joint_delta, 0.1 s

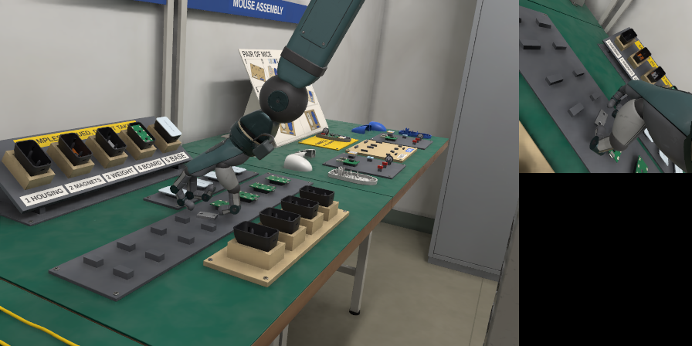R joints 77 64 92 -13 -3, 209 -595 10, -3 -1 -100, 27 -96 0, 26, tips 16 19 106, 16 75 107, 7 44 74. Torso joints 730. Base. Camera 854 -168 310, -85 -44 -28, -48 87 8

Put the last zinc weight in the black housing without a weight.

R500514491495500501t500500500i500500500m500500500 B500500500
